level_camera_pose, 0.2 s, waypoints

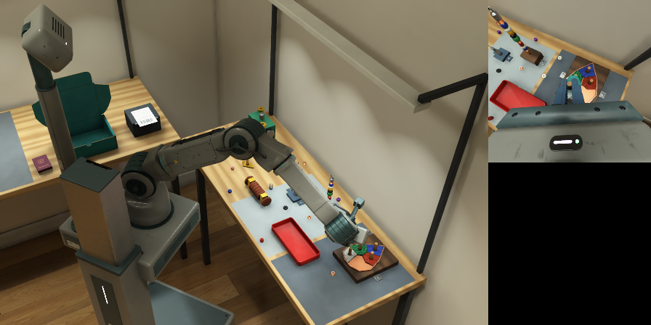R 331 1272 1123, 34 74 57, 86 0 -51, 8. Base. Camera 1417, 0 66 75, 100 0 0
R583818531534574557586500449008 B500500500

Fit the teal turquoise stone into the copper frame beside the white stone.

R587830526518574565597499474000
